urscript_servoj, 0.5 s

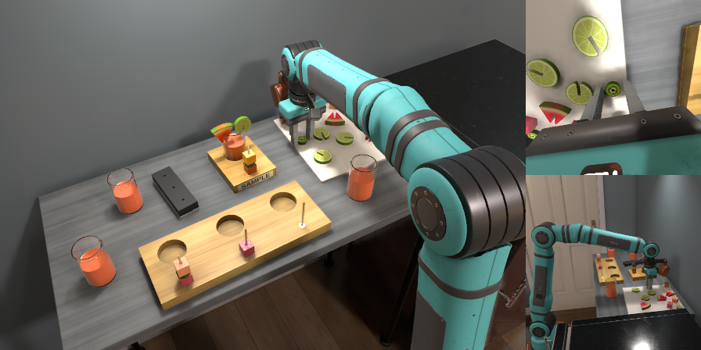R joints -1 7 97 0 76 -11, 726 12 905, 0 0 -100, -21 98 0, 36. Base. Camera -83 330 1625, 69 -18 -70, -29 -96 -5
servoj([-0.0190, 0.1275, 1.6933, -0.0009, 1.3209, -0.1873])
rq_move(172)
set_base([0.000, 0.000, 0.0000])

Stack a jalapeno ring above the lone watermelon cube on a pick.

servoj([-0.0205, 0.1261, 1.6912, -0.0047, 1.3218, -0.1845])
rq_move(202)
